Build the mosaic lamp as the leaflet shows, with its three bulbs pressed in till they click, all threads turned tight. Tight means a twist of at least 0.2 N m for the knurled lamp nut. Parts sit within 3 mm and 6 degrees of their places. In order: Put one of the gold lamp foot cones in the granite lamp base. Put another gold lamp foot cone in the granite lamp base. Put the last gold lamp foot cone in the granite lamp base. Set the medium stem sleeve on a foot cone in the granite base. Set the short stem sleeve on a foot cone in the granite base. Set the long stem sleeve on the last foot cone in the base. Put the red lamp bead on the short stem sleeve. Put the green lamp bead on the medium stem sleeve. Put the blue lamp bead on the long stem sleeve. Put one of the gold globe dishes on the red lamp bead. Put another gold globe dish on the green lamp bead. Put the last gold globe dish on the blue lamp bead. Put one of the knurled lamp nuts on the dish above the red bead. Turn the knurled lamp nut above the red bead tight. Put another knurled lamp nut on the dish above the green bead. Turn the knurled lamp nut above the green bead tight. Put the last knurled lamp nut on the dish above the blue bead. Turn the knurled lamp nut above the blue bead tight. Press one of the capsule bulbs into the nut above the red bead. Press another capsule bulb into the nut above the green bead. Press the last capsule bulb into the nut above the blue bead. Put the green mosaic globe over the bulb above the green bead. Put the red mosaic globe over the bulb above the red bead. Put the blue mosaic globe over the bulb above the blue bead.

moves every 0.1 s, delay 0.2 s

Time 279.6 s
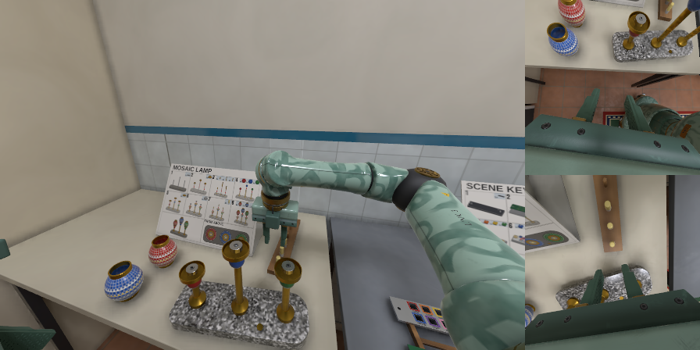C520 R510590352501599513599501488033e580542331 L428578287523587544589500454045e379563209 E464520

R504521511509480501500
R502510505506490501500
R500503501
hold
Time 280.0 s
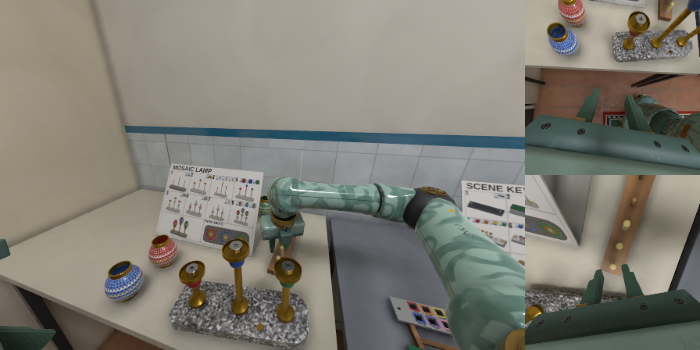C520 R512599357496597525598499518033e586549329 L428578287523587544589500454045e379563209 E464520

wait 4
R500500500
hold
hold
hold
R500508500
R499517501
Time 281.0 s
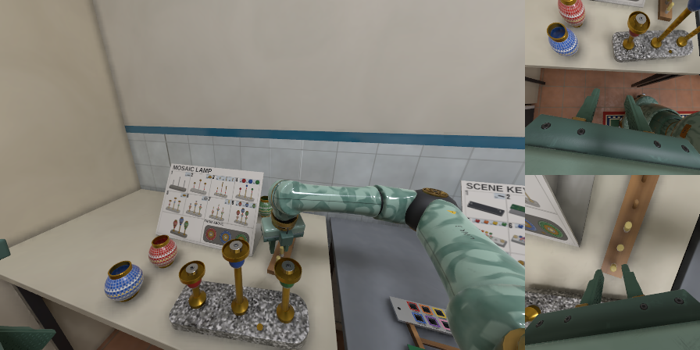C520 R512600358495596526598500518033e586549329 L428578287523587544589500454045e379563209 E464520

R500522501
R500522500
R500519499
R500515499500499501500
